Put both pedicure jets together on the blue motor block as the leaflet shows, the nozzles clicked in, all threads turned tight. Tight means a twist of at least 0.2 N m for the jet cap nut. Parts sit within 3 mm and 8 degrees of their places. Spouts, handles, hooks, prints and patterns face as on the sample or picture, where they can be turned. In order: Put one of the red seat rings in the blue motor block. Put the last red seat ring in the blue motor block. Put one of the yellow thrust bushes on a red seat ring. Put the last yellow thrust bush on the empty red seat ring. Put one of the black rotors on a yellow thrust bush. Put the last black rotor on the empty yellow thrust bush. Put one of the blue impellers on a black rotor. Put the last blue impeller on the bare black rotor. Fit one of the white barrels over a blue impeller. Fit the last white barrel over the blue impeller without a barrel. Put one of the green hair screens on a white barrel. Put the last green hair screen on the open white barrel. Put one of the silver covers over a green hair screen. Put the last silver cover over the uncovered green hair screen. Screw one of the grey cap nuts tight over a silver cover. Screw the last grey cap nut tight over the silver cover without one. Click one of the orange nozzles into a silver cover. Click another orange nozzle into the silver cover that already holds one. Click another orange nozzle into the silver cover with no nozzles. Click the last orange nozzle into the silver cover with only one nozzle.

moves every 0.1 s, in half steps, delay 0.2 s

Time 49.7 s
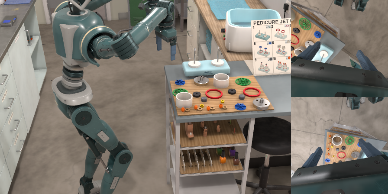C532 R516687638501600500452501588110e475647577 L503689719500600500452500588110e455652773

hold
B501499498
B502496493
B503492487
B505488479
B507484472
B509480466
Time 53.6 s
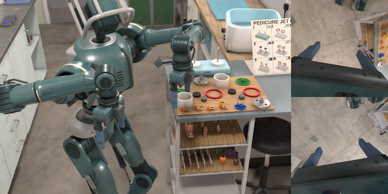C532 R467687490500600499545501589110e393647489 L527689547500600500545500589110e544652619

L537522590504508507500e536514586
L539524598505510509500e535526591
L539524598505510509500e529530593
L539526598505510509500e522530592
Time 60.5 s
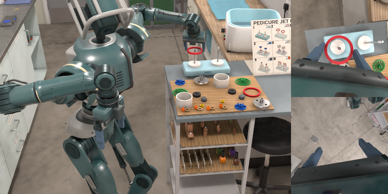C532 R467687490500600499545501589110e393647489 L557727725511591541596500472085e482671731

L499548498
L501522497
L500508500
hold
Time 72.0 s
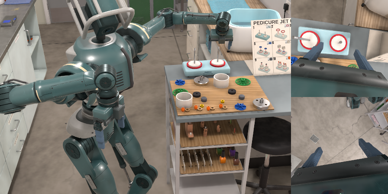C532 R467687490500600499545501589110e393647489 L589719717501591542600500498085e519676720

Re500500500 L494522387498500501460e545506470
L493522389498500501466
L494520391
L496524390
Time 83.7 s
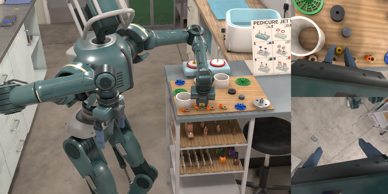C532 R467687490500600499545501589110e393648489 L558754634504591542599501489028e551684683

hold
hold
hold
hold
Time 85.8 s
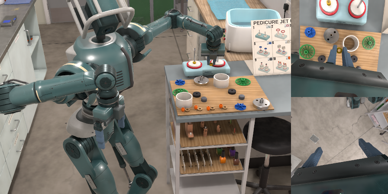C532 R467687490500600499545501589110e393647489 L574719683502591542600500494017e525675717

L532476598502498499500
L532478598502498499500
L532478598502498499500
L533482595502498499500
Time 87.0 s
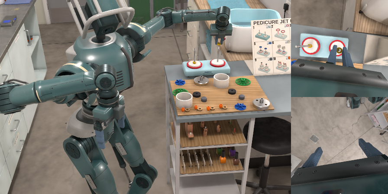C532 R467687490500600499545501589110e393647489 L589716728501591542600500497017e516676722

hold
L500506500
L499512498
L499516498
L502520499
L500534500
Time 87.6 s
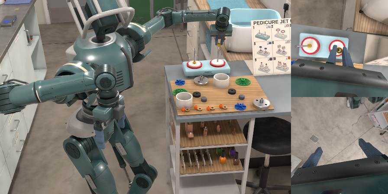C532 R467687490500600499545501589110e393647489 L589717728501591542600500497017e516676722

L500548500
L500564500
L500576500
L500574500
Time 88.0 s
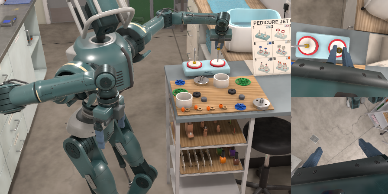C532 R467687490500600499545501589110e393647489 L589725728501591543600500497017e516676722

L500562500
L499540498
L499520498
hold
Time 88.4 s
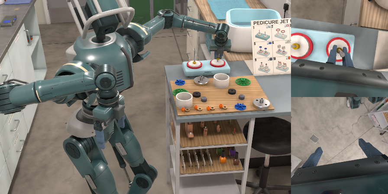C532 R467687490500600499545501589110e393647489 L589740728501590543600500497017e517677722

L500502500
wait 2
L500502500500500500510
L500502500500500500508
hold
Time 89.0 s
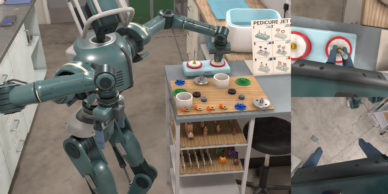C532 R467687490500600499545501589110e393647489 L589741728501590543600500497017e517677722

hold
L501486502
L501460502
L500432500
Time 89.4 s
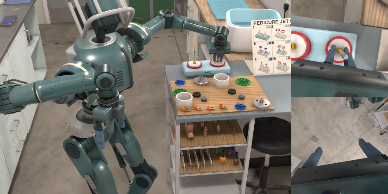C532 R467687490500600499545501589110e393647489 L589741728501590543600500497025e517677722

L500408500
L494402487497500499500
L483408466493500500500
L471436441489500502525
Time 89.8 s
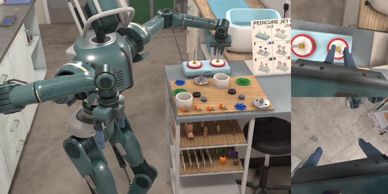C532 R467687490500600499545501589110e393647489 L589726727501591542600500497025e515676723

L460468419487498501500
L454496406486498499500
L452512403484500501500
L451522401485500502500
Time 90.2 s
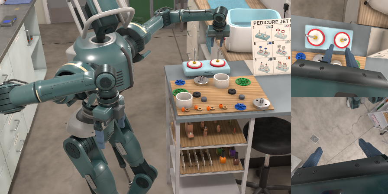C532 R467687490500600499545501589110e393647489 L582714714502594535600499498044e513676724

L451526401485500502500
L450526399485500502500
L449524402482500502500
L451528401482500502500
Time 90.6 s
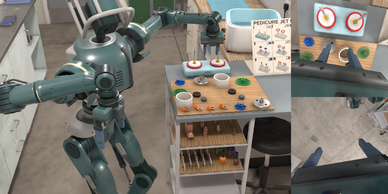C532 R467687490500600499545501589110e393647489 L572718693501597525600499497050e512675724

L453534404484498501500
L455546408485498502500
L458558416483500503500
L464572430482500502500
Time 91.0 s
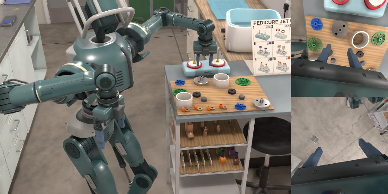C532 R467687490500600499545501589110e393647489 L562724673501599514600499498050e515676723

L473588449484500501500
L483584468488500500500
L492568484491500501500
L497542495
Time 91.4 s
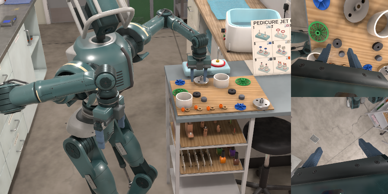C532 R467687490500600499545501589110e393647489 L555738661500600504600500498050e516676722

L500518500
hold
hold
L501512502
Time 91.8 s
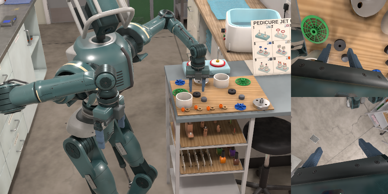C532 R467687490500600499545501589110e393647489 L554748659500600500600500498050e517677722

L502526503
L501530502
L500524500
L500514500
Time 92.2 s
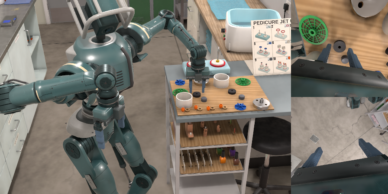C532 R467687490500600499545501589110e393647489 L554752659500600501600500498050e518678721

hold
L500500500
L500500500500500500485
hold
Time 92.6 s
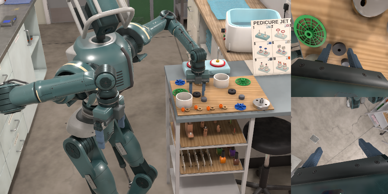C532 R467687490500600499545501589110e393647489 L554754659500600500600500498050e518678721

hold
hold
hold
L500500500500500500496
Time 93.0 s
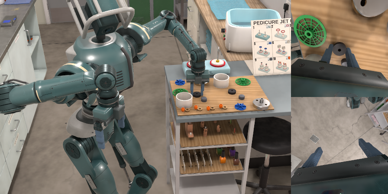C532 R467687490500600499545501589110e393647489 L554754659500600500600500498038e518678721

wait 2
L500482500
L499460503
L500432512
L501412525
L503408543
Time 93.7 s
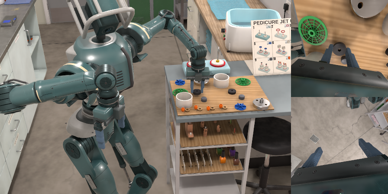C532 R467687490500600499545501589110e393647489 L554746660500600500600500498038e516677722

L503416562
L503430578
L502444588e434496522
L502454595e433498518
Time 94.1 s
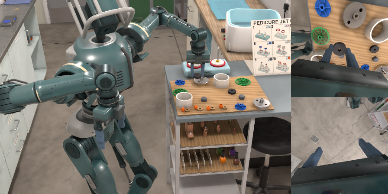C532 R467687490500600499545501589110e393647489 L555728672500600500600500498038e504673727

L503462599e440498513
L502464602e447498509
L504466601e455498507
L504468601e461502505
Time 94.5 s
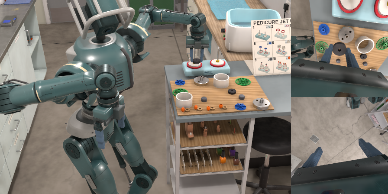C532 R467687490500600499545501589110e393647489 L555720691500600500600500498038e494673730

L504470601
L504480598
L503492592
L501508563
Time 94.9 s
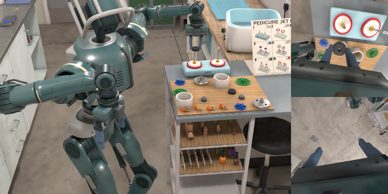C532 R467687490500600499545501589110e393647489 L556714715500600500600500498038e485673731

L501520532
L502516511
L501506502
hold
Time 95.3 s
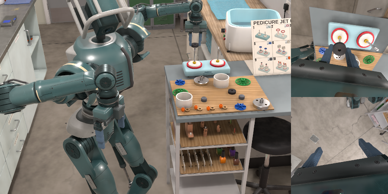C532 R467687490500600499545501589110e393647489 L557716724500600500600500498038e483672731

hold
L500502500
L501508502
L501514502
L500522500
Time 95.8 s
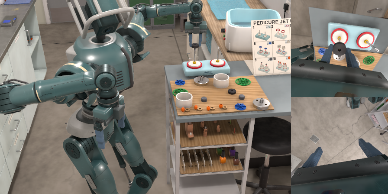C532 R467687490500600499545501589110e393647489 L557717724500600500600500498038e483672731

L499544498
L500568500e494512501
L500584500
L500584500
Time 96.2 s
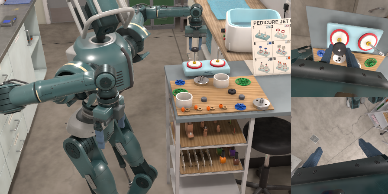C532 R467687490500600499545501589110e393647489 L557724724500600500600500498038e483672731

L498558501
L500526500
hold
hold
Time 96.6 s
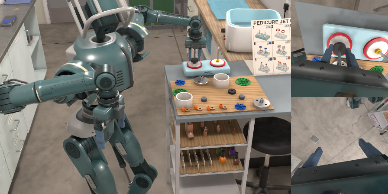C532 R467687490500600499545501589110e393647489 L557739724500600500600500498038e483674731

hold
hold
L500500500500500500510
L500500500500500500509
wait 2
